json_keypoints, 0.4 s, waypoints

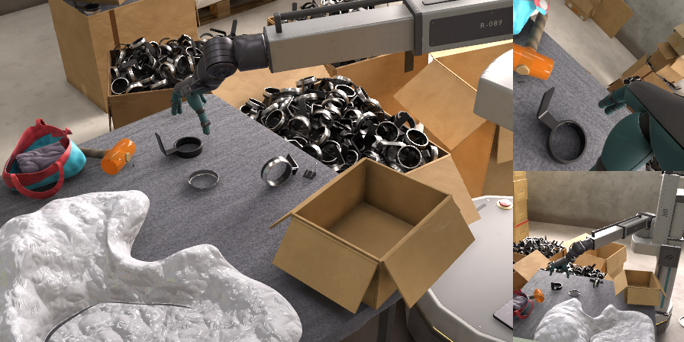R 580 655 712, 3 -1 -100, 100 6 3, 93, tips 15 -10 122, 23 103 119, 6 105 123, -9 32 79, -18 33 71. Camera -581 1331 1521, 65 -48 -59, -62 -78 -4
{"arm": {"points": [576.7, 656.5, 831.9, 523.9, 651.3, 710.3, 636.8, 658.6, 713.6], "thumb": [15.0, -9.9, 122.0], "index": [23.4, 103.3, 119.0], "middle": [6.5, 104.9, 123.0], "ring": [-8.8, 31.9, 78.9], "little": [-18.4, 32.6, 71.0]}}

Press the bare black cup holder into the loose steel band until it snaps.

{"arm": {"points": [593.4, 646.7, 825.4, 537.3, 651.6, 705.3, 650.2, 646.1, 705.6], "thumb": [15.3, -10.5, 122.1], "index": [23.7, 104.1, 118.4], "middle": [6.3, 105.4, 123.5], "ring": [-9.2, 31.6, 78.6], "little": [-17.8, 32.7, 71.1]}}
